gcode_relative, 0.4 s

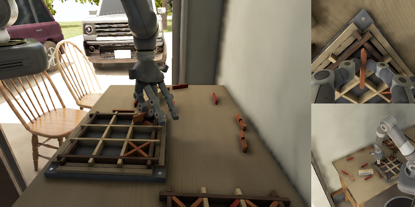R 410 -243 74, -8 -10 -99, 10 -99 9, 6, tips 0 -15 176, 30 106 170, 0 14 178, -30 107 170. Base. Camera 92 -755 396, 51 74 -44, 82 -58 -3

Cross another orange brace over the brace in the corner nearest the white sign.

G91 G1 X-0.6 Y0.8 Z-4.2 A0.3 B-0.4 C0.5 S0.0
